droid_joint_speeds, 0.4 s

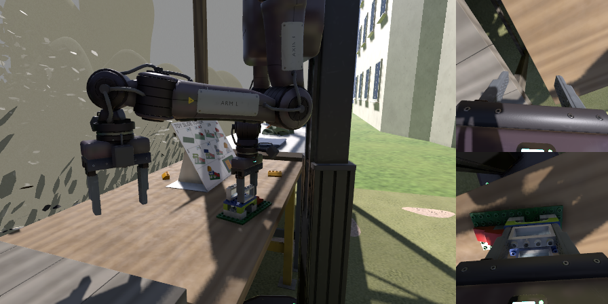R joints -4 24 -76 105 -11 -80 -60, 124 13 810, 0 0 -100, 53 85 0, 63. L joints -8 -7 26 110 -17 -99 -60, 372 340 911, 0 1 -100, -77 -64 -1, 75. Torso joints 880. Base. Camera 147 837 1106, 4 -98 -19, -100 -4 -1

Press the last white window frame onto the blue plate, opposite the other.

[0.00, -0.01, 0.01, -0.02, -0.01, 0.02, -0.01, 0.52, 0.00, 0.00, 0.00, -0.01, 0.00, 0.00, 0.00, 0.32, -0.001, 0.000, 0.000, 0.000]
